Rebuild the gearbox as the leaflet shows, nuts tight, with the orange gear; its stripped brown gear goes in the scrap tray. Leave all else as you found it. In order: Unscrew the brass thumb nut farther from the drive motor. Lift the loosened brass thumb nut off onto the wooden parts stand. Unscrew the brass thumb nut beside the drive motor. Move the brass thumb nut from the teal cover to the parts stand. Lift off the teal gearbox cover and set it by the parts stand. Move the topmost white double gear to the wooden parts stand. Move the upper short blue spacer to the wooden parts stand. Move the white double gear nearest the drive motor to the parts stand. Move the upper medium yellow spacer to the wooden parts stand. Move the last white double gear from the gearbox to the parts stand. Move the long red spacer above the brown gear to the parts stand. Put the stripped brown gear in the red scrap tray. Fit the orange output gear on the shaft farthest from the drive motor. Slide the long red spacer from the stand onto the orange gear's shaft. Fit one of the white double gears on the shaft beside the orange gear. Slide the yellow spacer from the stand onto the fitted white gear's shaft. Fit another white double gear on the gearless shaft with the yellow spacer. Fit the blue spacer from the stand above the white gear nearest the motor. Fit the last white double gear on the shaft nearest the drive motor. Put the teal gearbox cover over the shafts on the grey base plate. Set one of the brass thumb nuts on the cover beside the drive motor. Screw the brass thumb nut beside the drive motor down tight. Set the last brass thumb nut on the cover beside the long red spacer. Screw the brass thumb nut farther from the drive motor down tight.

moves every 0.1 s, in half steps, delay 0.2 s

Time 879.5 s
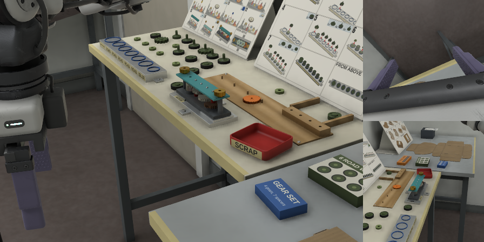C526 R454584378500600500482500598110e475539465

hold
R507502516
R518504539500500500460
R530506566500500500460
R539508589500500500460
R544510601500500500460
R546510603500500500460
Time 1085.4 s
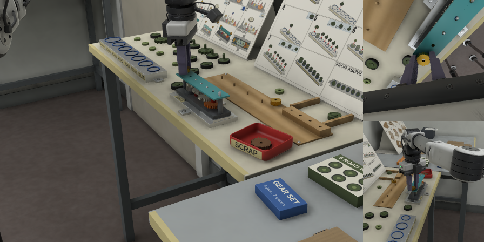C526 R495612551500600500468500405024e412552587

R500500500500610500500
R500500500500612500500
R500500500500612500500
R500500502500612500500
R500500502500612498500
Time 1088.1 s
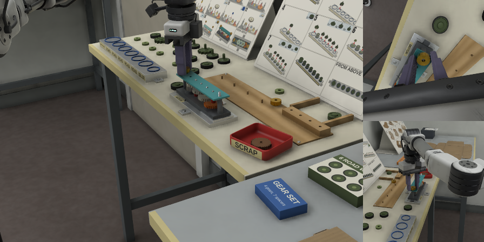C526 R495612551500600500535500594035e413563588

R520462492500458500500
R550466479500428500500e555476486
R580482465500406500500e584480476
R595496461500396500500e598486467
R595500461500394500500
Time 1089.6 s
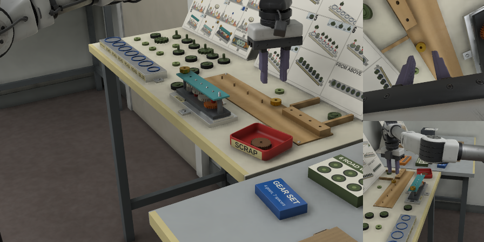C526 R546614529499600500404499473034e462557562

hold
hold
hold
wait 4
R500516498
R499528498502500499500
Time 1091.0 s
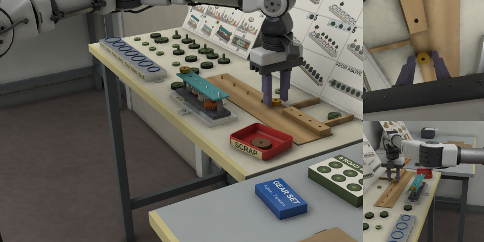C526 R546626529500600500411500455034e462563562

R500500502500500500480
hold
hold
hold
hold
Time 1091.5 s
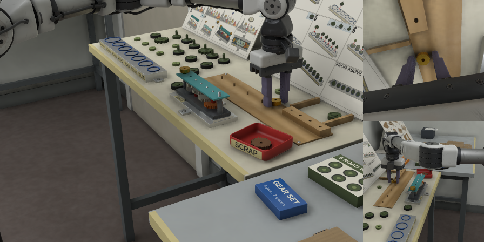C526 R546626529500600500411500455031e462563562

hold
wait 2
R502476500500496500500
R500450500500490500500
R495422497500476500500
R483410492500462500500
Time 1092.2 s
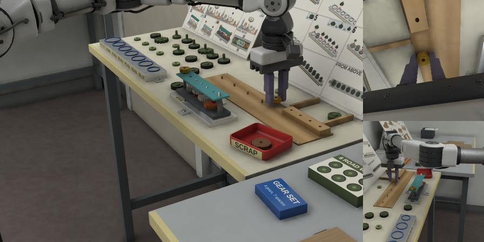C526 R546623529500600500412500453024e462562562

R463416483500454500500
R438436473500454502500
R420464465500454502500
R411488461500454502500e455488535
R405500457500454502500
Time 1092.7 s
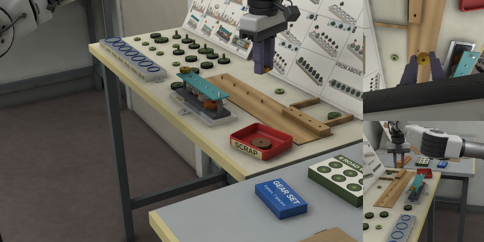C526 R537603525500600500434501425024e457551565

R407504458500456502500
R422506465500462502500
R442510474498470501500
R468510486498484500500
hold
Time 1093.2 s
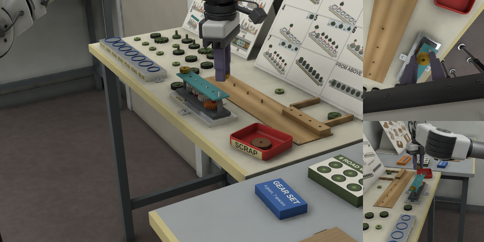C526 R514604515500600501467501406024e446547573

hold
hold
hold
R505504495500496500500
R510510492500492502500
R510516494
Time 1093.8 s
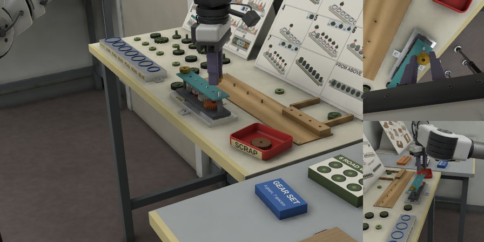C526 R512605514500600500472500404024e444547574

R505520497500496500500
R502520499
R500518498
R500514500
R500512500
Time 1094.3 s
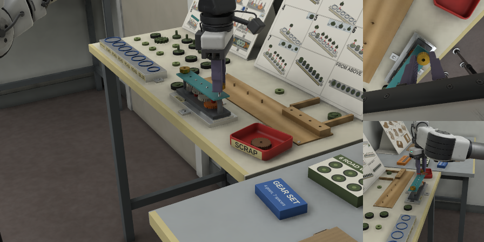C526 R513609513500600500476500403024e446549573

hold
hold
hold
hold
R500502500500542500500
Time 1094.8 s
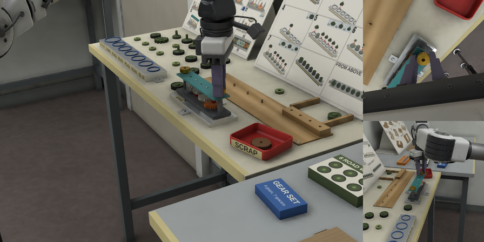C526 R513611513500600500476500403024e446550573

R500502500500586500500
R500502500500604500500
R500502500500606500500
R500502500500606500500
R500502500500606500500
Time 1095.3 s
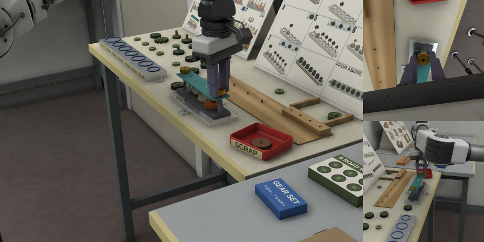C526 R513611513500600500426500432024e446552574

R500502500500606500500
R500502500500606500500
R500500500500606500500
R500500500500606500500
R500500500500606498500
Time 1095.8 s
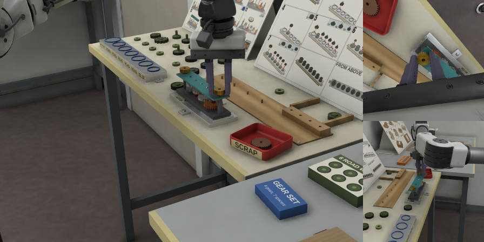C526 R513611513500600500402500522024e447555574

R500500500500606498500
R500500500500606498500
R500500500500604500500
R500500500500604500500e502518500
R500500500499604498500
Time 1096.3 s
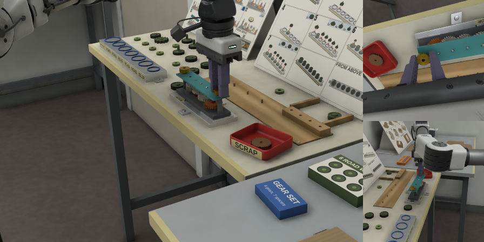C526 R513611513500600500463500593024e447558574

R500500500499606498500
R500500500498598500500
R500500500500562500500
R500500500500524500500
hold
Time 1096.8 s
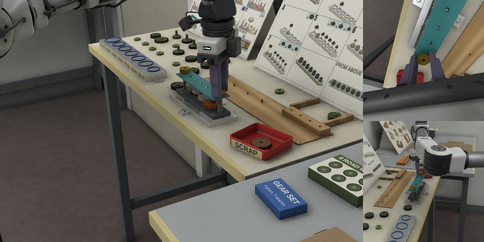C526 R514611512500600500550500587024e448561574

hold
R500500500500500500510
R500500500500498500500
hold
R500500500500490500500
R500500500500454500500
R500500500500414500500
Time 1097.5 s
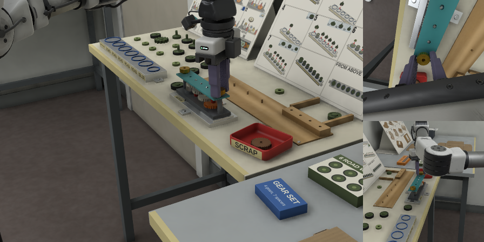C526 R514611512500600500553500585033e448561574

R500500500500394500500
R500500500500390500500
R500500500500388500500
R500500500500388500500
R500500500500390502500e500496500
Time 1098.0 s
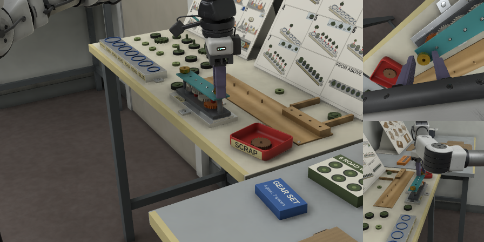C526 R514611512500600500484500599034e447559574

R498500500498390501500
R500500500498390500500
R500500500500390500500
R500500500500388500500
R500500500500388500500
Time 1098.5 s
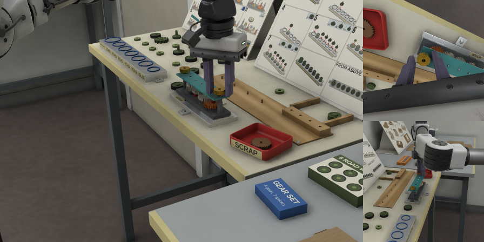C526 R513611512500600500408500538034e447557574

R500500500500390500500
R500500500500390502500
R500500500500390502500e500490498
R500500500500390500500
R500500500500388500500
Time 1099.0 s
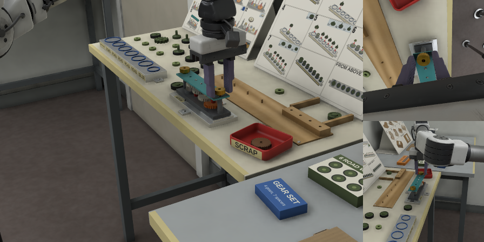C526 R513611512500600500425500434034e447552573

R500500500500388500500
R500500500500390500500
R500500500500390500500
R500500502500388502500
R500500500500388502500e499482496
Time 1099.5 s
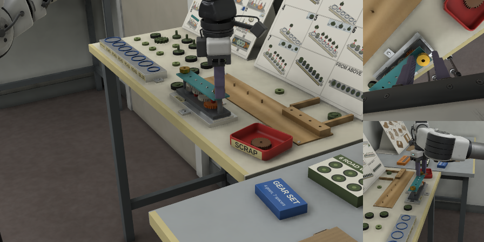C526 R514611512500600500507500400034e446548573

R500500500500390500500
R500500500500390500500
R498500500500390500500
R500500500500390500500e500478492
R500500500500390502500
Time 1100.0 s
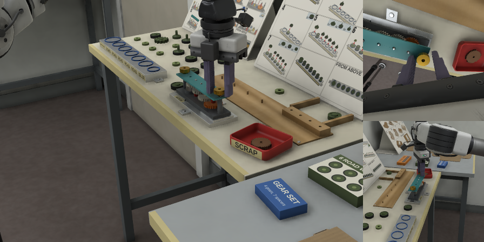C526 R513611513500600500588500453034e446542572

R500500500500396502481
R500500500500434500500
R500500500500474500500
R500500500500494500500
R500500500500506500500
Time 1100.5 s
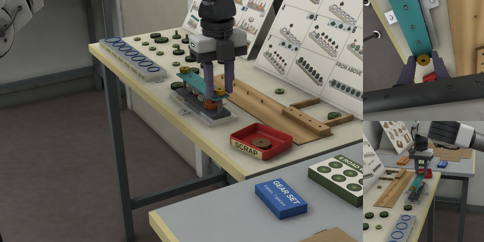C526 R513611512500600500592500539026e445536570

R500500500500544500500
R500500500500586500500
R500500500500608500500
R500500500500610500500e504532509
R500500500500610498500
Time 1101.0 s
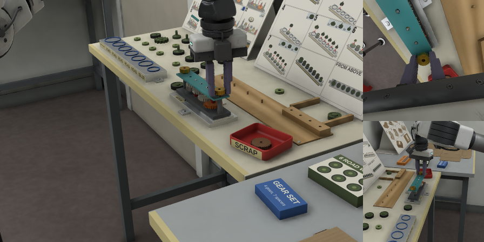C526 R513611512500600500599500511024e445538570

R500500500500612498500
R500500500500612500500
R500500500500612500500
R500500500498612500500
R500500500499612498500
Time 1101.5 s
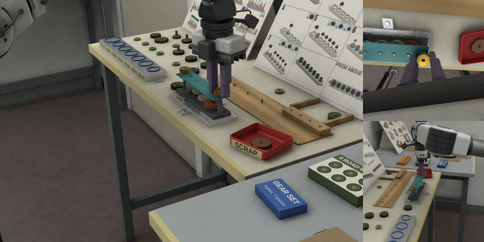C526 R513611512499600500562501421024e446545572

R500500500499610498500
R500500500498610500500
R502500500500612500500
R500500500500612500500
R500500500498612500500
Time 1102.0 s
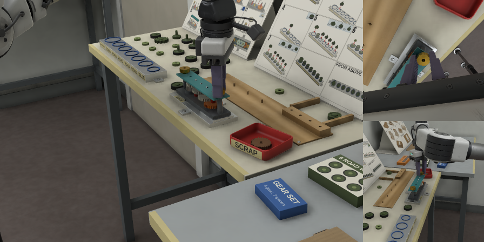C526 R513611513500600500466500406024e447550573

R500500500498612500500e501522502
R500500500500612500500
R500500500500610500500
R500500498500610500500
R500500500500612500500
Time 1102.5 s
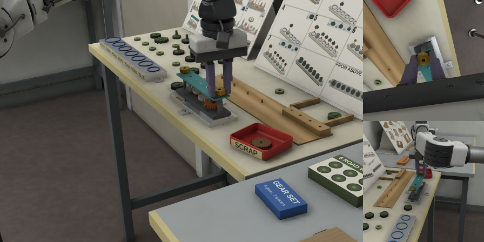C526 R513611513500600501402500481024e447555574

R500500500500612500500
R500500500500612500500
R500500500500612500500
R500500500498612500500
R500500500498610500500
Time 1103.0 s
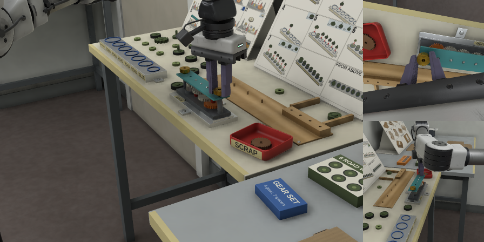C526 R513611513500600500432500573024e447558574

R500500500500610498500
R500500500500612498500
R500500500498604500500e497516503
R500500500498566500500
R500500500500526500500
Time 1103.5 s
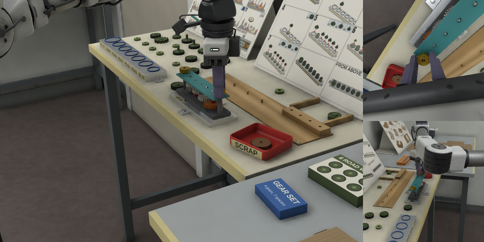C526 R513611512500600500536500593024e448561574

hold
hold
R500500500500498500510
hold
R500500500500498500500
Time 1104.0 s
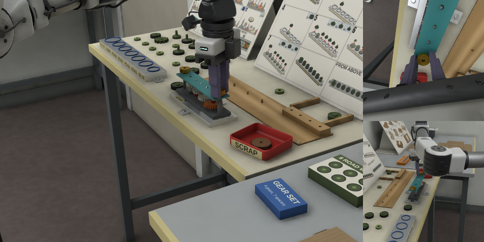C526 R513612512500600500554500584024e448562574

R500500500500490500500
R500500500500454500500
R500500500500414500500
R500500500500394500500
R500500500500390500500
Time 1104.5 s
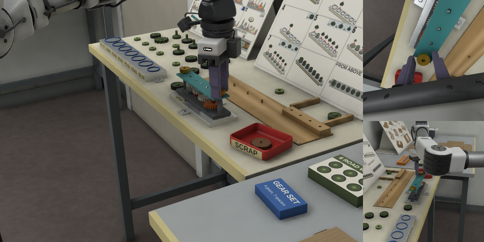C526 R513612513500600500533500594034e448561574

R500500500500388500500e500496500
R500500500500388500500
R500500500498390500500
R500500500498390501500
R500500500500390502500
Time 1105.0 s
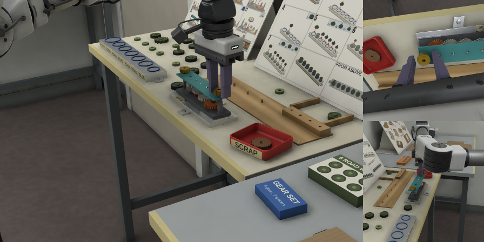C526 R514612512501600501437500578034e447559574

R500500500500390500500
R500500500500388500500
R500498500500388500500
R500500500500390500500
R498500500500390500500
